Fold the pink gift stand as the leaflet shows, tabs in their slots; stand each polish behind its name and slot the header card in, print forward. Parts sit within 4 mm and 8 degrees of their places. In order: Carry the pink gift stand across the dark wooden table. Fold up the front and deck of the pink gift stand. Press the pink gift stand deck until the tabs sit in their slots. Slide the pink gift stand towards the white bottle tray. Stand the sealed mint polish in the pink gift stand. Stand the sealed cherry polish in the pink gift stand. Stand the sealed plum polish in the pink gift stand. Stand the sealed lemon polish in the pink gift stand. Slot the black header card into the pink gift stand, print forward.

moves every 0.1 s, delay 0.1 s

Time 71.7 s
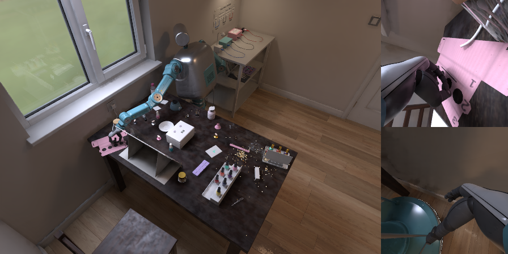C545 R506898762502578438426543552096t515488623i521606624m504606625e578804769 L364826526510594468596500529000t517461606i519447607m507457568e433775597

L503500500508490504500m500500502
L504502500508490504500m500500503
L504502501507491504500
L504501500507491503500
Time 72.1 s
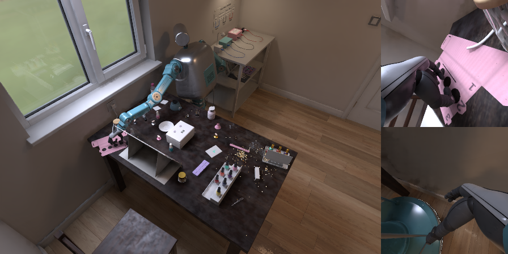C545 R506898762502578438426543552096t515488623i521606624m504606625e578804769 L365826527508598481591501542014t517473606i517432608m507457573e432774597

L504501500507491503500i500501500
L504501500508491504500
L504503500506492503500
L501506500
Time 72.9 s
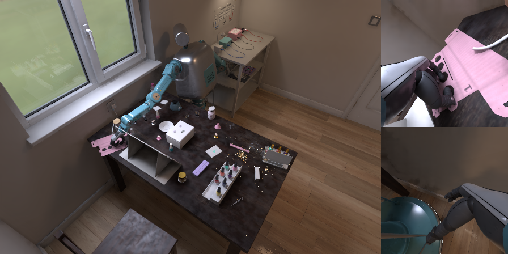C545 R506898762502578438426543552096t515488623i521606624m504606625e578804769 L367830527503600496582500557014t517474606i517433607m507457575e430773597

hold
Li500499501
hold
hold
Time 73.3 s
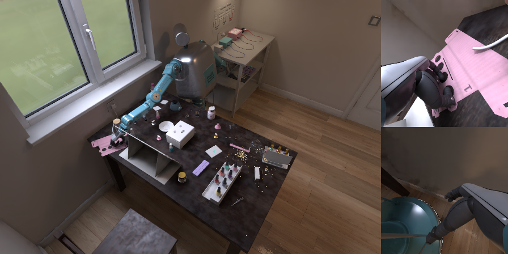C545 R506898762502578438426543552096t515488623i521606624m504606625e578804769 L367830527503600496582500557014t517474606i517433607m507457575e430773597

hold
Lt500499500i500500501
Lt500495500i500504501
hold
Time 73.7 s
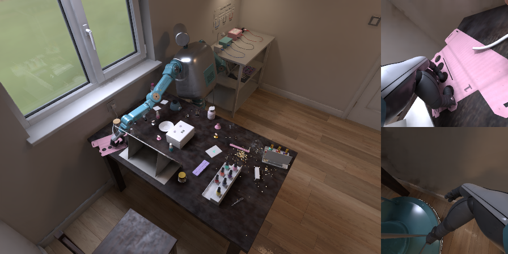C545 R506898762502578438426543552096t515488623i521606624m504606625e578804769 L367830527503600496582500557014t517473606i518433607m507457575e430773597

Li500504500
Lt500498500i500505500
Lt500498500
Li500504500
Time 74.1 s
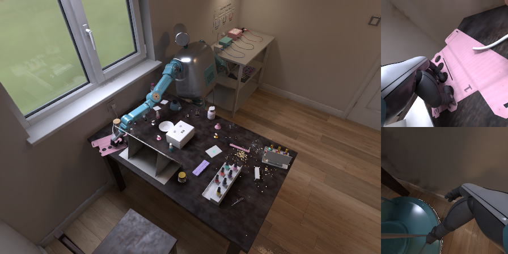C545 R506898762502578438426543552096t515488623i521606624m504606625e578804769 L367830527503600496582500557007t517469606i518438607m507457575e430773597

Lt500497500i500504501
Lt500497500i500504501
Lt500497500i500504500
Lt501498498i501503498m500500499
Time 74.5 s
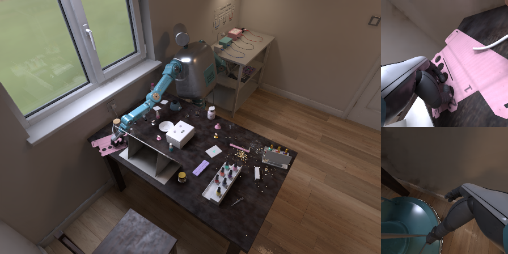C545 R506898762502578438426543552096t515488623i521606624m504606625e578804769 L367830527503600496582500557003t517467607i518442608m507457575e430773597

Lm500500498
Lt501498498m500500497
Lt500496498i500503499
Lm500500498
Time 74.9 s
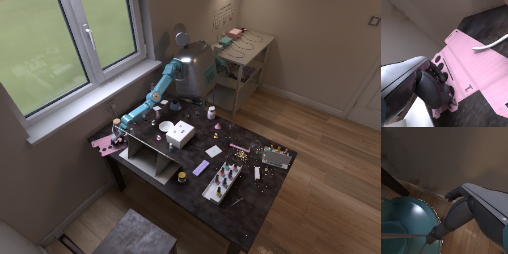C545 R506898762502578438426543552096t515488623i521606624m504606625e578804769 L367830527503600496582500557002t518466606i519442607m507457573e430773597

hold
hold
hold
hold
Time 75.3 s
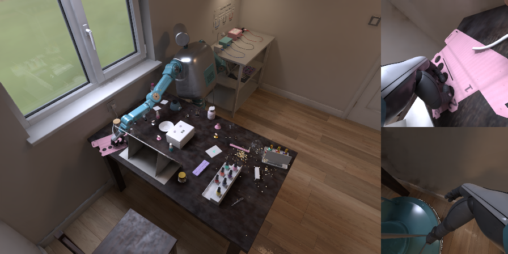C545 R506898762502578438426543552096t515488623i521606624m504606625e578804769 L367830527503600496582500557002t517466606i519442607m507457571e430773597

hold
hold
hold
hold
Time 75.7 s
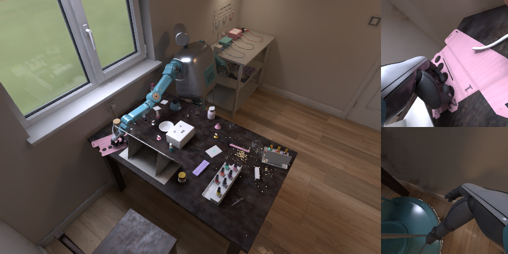C545 R506898762502578438426543552096t515488623i521606624m504606625e578804769 L367830527503600496582500557002t517466606i519443607m507457571e430773597

hold
hold
hold
Lt502497499m500500499
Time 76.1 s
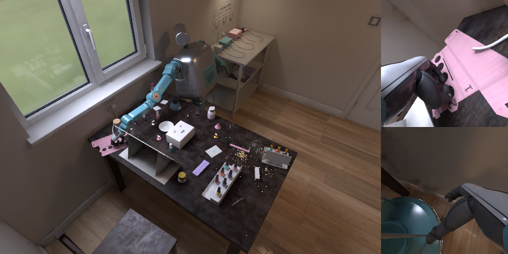C545 R506898762502578438426543552096t515488623i521606624m504606625e578804769 L367830527503600496582500557002t517466606i519443607m507457571e430773597

L501501500
hold
Li500502500m500500499
L500500500t501496498
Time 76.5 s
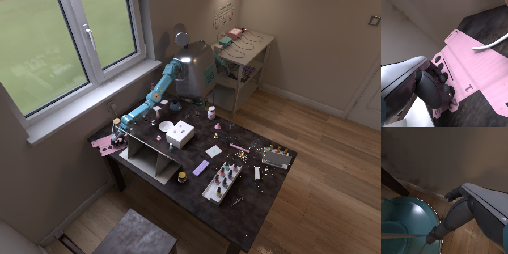C545 R506898762502578438426543552096t515488623i521606624m504606625e578804769 L367830527503600496582500557002t517466606i519443607m507456570e430773597

Lm500500498
L500499500
hold
L500498500i500503500m500499498
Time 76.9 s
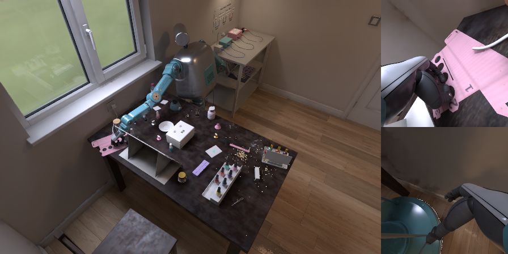C545 R506898762502578438426543552096t515488623i521606624m504606625e578804769 L367829527503600496582500557001t517466606i519443607m507456568e430773597

L500498500t500499500
L500497500t500499500i501502499m500499498
Lt499498502i500503501m499501507
L499498500i500503501
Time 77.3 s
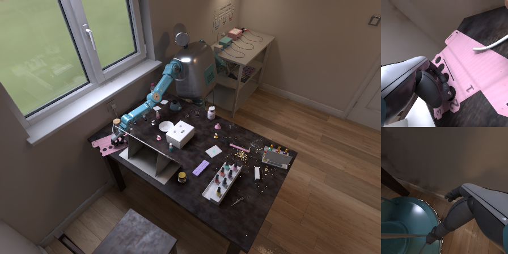C545 R506898762502578438426543552096t515488623i521606624m504606625e578804769 L367829527503600496582500557000t518463605i519446607m507455566e431773597

Lt500497501
Lt500496500
Lt500499499i500502499
Lt501497498i501505497m500499499
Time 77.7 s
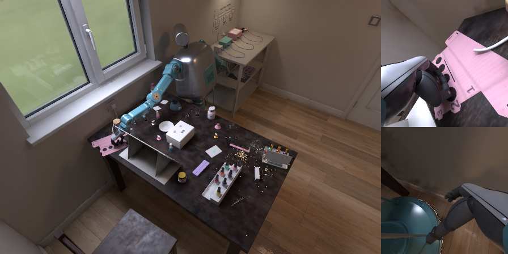C545 R506898762502578438426543552096t515488623i521606624m504606625e578804769 L367828527503600496582500557000t518460607i519448609m506457573e431773597

Lt501499499i501504498m500500497
hold
Lt500498499m500500497
Lt500498499
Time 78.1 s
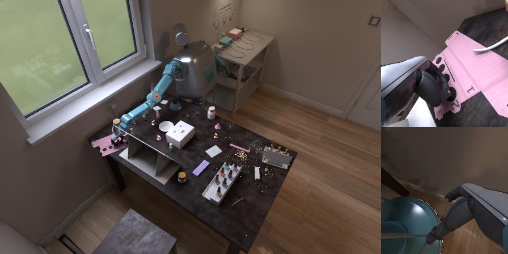C545 R506898762502578438426543552096t515488623i521606624m504606625e578804769 L367828527503600496582500557000t518460606i519449608m506457571e431773597

Lm500499498
hold
Li500502499
hold
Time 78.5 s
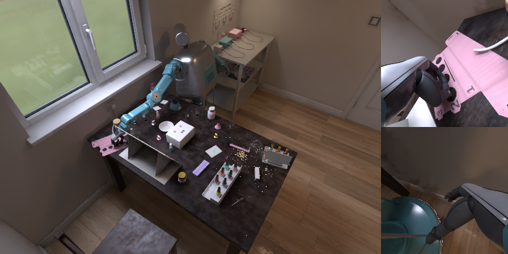C545 R506898762502578438426543552096t515488623i521606624m504606625e578804769 L367828527503600496582500557000t518460606i520449608m506456569e431773597

Lt500499499
Li500501499
L501500502499499500500t500503500i500496499m500500502
L502500503t500509501i499489500m500501504
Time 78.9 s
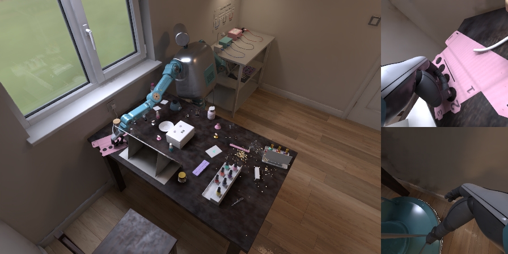C545 R506898762502578438426543552096t515488623i521606624m504606625e578804769 L367828527503600496582500557000t518461606i519449608m506456568e431773597

Lt500511501i498485500m500501505
L501500500t500510502
Lt500505500m500500502
hold
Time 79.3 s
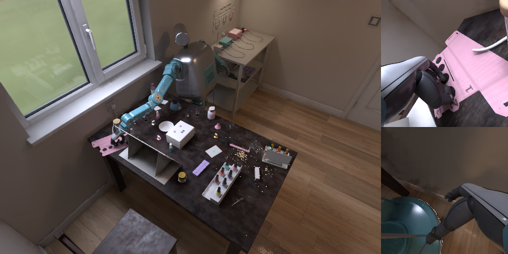C545 R506898762502578438426543552096t515488623i521606624m504606625e578804769 L367828528503600495581500558010t517470607i518435608m506457573e434776596

L500503500t500500499
L500505500
L500505500i500501500
L500504500
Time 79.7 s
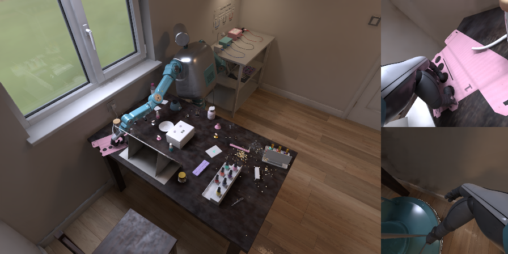C545 R506898762502578438426543552096t515488623i521606624m504606625e578804769 L368829528503600495581500558012t518472607i517433608m506457574e433776597

L500504500
hold
hold
hold
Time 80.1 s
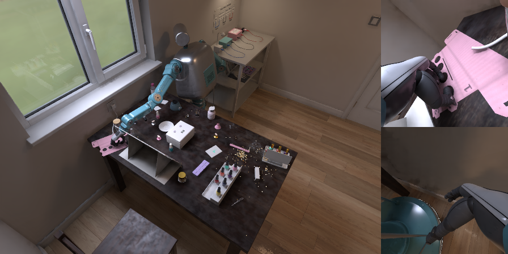C545 R506898762502578438426543552096t515488623i521606624m504606625e578804769 L367830528503600495581501558012t517472606i517434607m506457574e433776597

hold
hold
hold
Lt500496500i500504501
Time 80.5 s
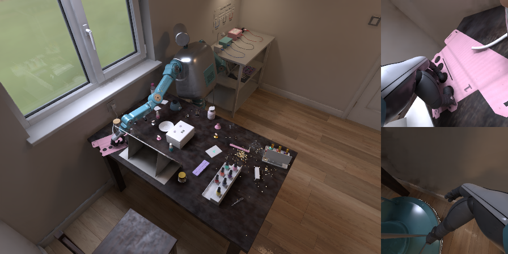C545 R506898762502578438426543552096t515488623i521606624m504606625e578804769 L367830528503600495581501558012t517472606i517434607m506457574e433776597

Lt500495500
L501503501i500504501
Li500505500
hold
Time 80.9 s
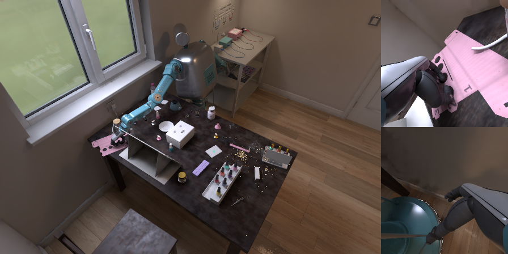C545 R506898762502578438426543552096t515488623i521606624m504606625e578804769 L367830528503600495581501558006t517468606i518438607m506457574e433776597

Lt500499500i500505500
Lt500498500i500504501
Lt500497500i500500501
Lt500500499i500501499
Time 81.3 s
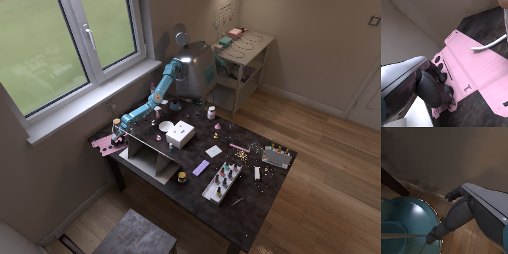C545 R506898762502578438426543552096t515488623i521606624m504606625e578804769 L367830528503600495581501558003t517467607i518441608m506457574e433776597

Lt501499498i501502498m500500497
hold
Lt501498499m500500497
Li500503500m500500497
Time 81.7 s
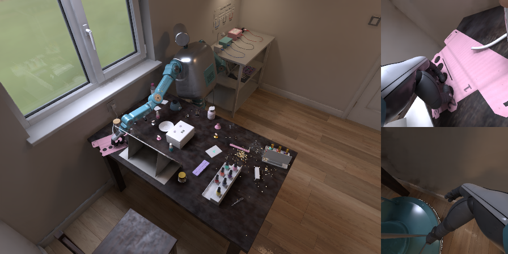C545 R506898762502578438426543552096t515488623i521606624m504606625e578804769 L367830528503600495582501558003t517467606i519442607m506457572e433776597

Lm500500497
Lm500500497
hold
L501503500m500499498
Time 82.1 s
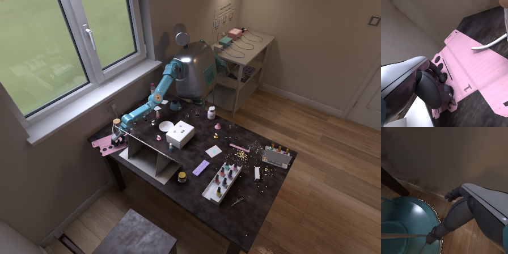C545 R506898762502578438426543552096t515488623i521606624m504606625e578804769 L367830528503600495582501558002t517467606i519442607m506457568e433776597

hold
hold
hold
hold
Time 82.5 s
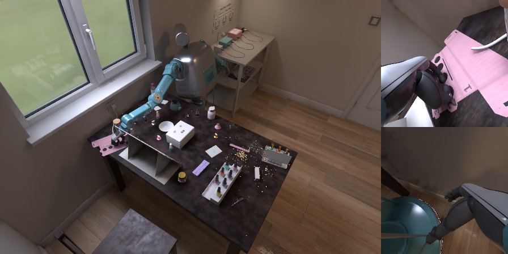C545 R506898762502578438426543552096t515488623i521606624m504606625e578804769 L367830528503600495582501558003t517467606i519442607m506456566e433776597

hold
hold
hold
L501502500
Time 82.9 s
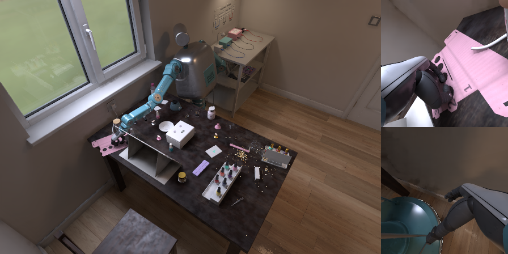C545 R506898762502578438426543552096t515488623i521606624m504606625e578804769 L367830528503600495582501558003t517467606i519442607m506456566e433776597

L501501500
hold
L501500500
Li500502500
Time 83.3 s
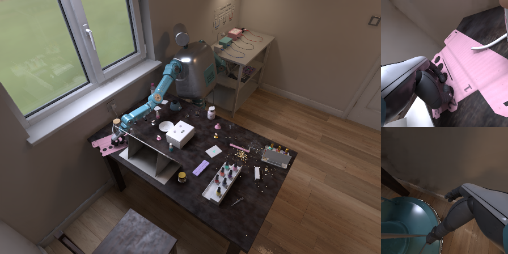C545 R506898762502578438426543552096t515488623i521606624m504606625e578804769 L367830528503600495582500558003t517467606i518442607m506456566e433776597

L500499500m500500501
hold
L500498500
hold
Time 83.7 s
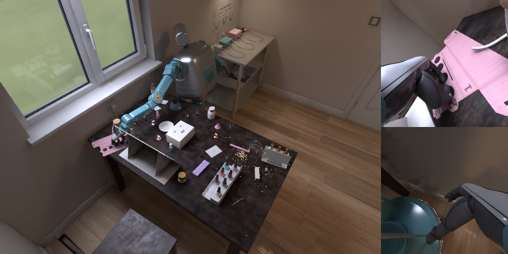C545 R506898762502578438426543552096t515488623i521606624m504606625e578804769 L368829528503600495581500558003t518466606i518442608m506456567e433776597

L500498500i500502499m500500501
L499497500t500499500
Lt500496501i501504500m500501507
L500499500i500504501
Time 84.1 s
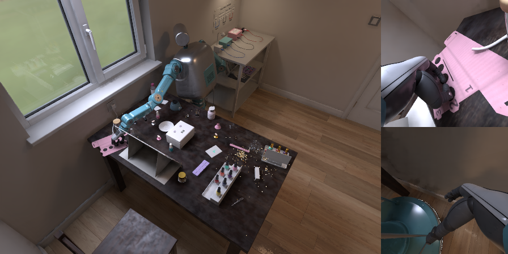C545 R506898762502578438426543552096t515488623i521606624m504606625e578804769 L367829528503600495581500558000t518465605i519444607m506456568e434776596

hold
Lt500497500i500503500
Lt499497500
Lt499496500
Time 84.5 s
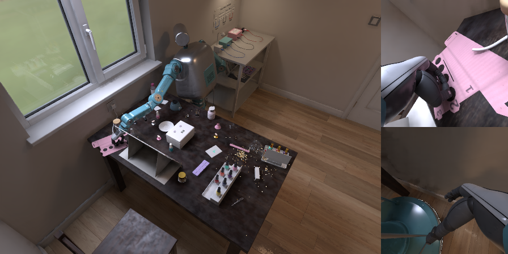C545 R506898762502578438426543552096t515488623i521606624m504606625e578804769 L367828528503600495581500558000t518461606i519448608m506457574e434776596

Lt500500499
Lt501499498i501503498m500499498
Lt501499498m500500497
Lt500498499m500500497
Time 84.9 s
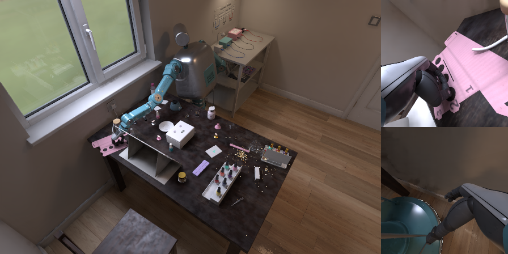C545 R506898762502578438426543552096t515488623i521606624m504606625e578804769 L367828528503600495581500558000t518460606i519448608m506457574e434776596

Lm500500497
Lm500500497
hold
hold
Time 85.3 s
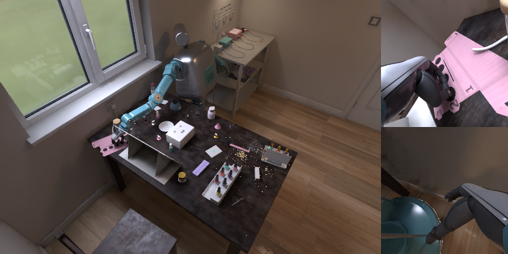C545 R506898762502578438426543552096t515488623i521606624m504606625e578804769 L367828528503600495581500558000t518460606i520449608m506456570e434776596

hold
hold
hold
hold
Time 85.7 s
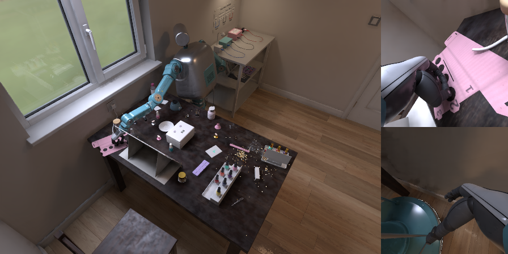C545 R506898762502578438426543552096t515488623i521606624m504606625e578804769 L367828528503600495581500558000t518460606i520449608m507457569e434776596

hold
hold
hold
hold
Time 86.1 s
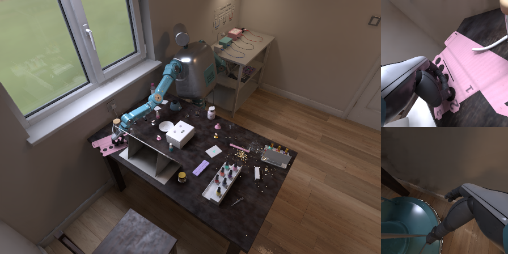C545 R506898762502578438426543552096t515488623i521606624m504606625e578804769 L367828528503600495581500558000t518460606i520449608m507457569e434776596

hold
hold
hold
hold
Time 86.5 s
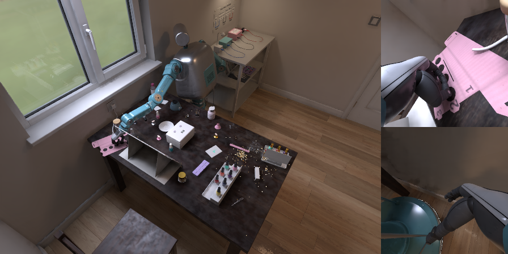C545 R506898762502578438426543552096t515488623i521606624m504606625e578804769 L367828528503600495581500558000t518460606i520449608m507457569e434776596

hold
Lt500499499
hold
hold
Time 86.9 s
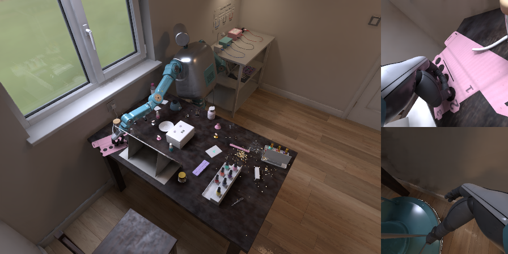C545 R506898762502578438426543552096t515488623i521606624m504606625e578804769 L367828528503600495581500558000t518460606i520449608m507457569e434776596

hold
hold
hold
hold
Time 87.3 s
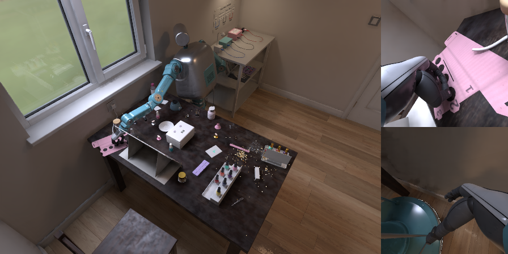C545 R506898762502578438426543552096t515488623i521606624m504606625e578804769 L367828528503600495581500558000t517461606i520449607m507457569e434776596

hold
hold
Li500501499
hold
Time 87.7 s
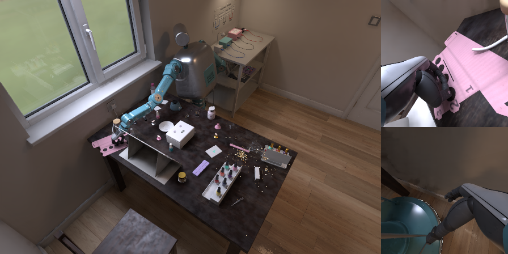C545 R506898762502578438426543552096t515488623i521606624m504606625e578804769 L367828528503600495581500558000t517461606i520449607m507457569e434776596

hold
hold
hold
hold
